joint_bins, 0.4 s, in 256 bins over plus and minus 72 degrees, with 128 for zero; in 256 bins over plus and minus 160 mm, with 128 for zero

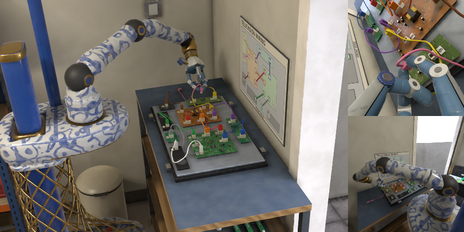R joints -41 69 -13 52 -31 90 -57, 577 161 99, 3 -79 -61, -13 61 -79, 19, tips 0 28 102, 11 3 148, -12 2 149. Torso joints 589. Base. Camera 107 -1742 1053, 15 86 -49, 98 -21 -6

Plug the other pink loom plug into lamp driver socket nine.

127 127 128 131 128 127 129 6 128 128 128 128 128 128 128 128 128 128 128 128 128
